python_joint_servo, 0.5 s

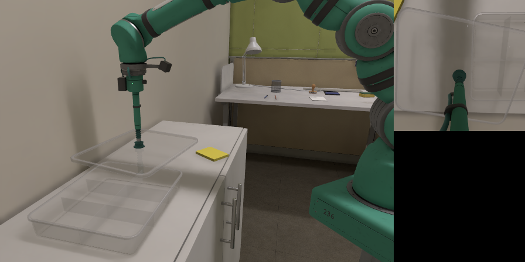R joints 47 31 14 69 -22 78 -35, 493 -462 91, 0 0 -100, 55 83 0, 0. Torso joints 480. Camera 709 301 389, -45 -84 -31, -88 47 0
arm.servo_j([0.818, 0.535, 0.247, 1.205, -0.385, 1.369, -0.619])
arm.gripper.move(0.000)
torso.move(0.480)

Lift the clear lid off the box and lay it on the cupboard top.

arm.servo_j([0.988, 0.660, 0.189, 1.078, -0.414, 1.436, -0.937])
